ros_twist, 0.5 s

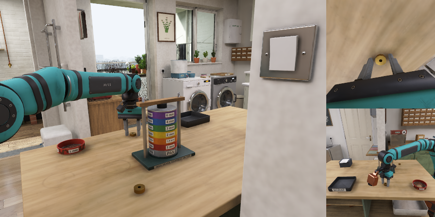R 967 214 15, 0 0 -100, -48 88 0, 44. Base. Camera 324 -435 342, 78 58 -23, 59 -81 -2

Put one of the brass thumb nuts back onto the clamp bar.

twist: {linear: {x: -0.001, y: -0.001, z: 0.000}, angular: {x: 0.00, y: 0.00, z: 0.00}}
gripper: {position: 0.000}
cmd_vel: {linear: {x: 0.000, y: 0.000}, angular: {z: 0.000}}
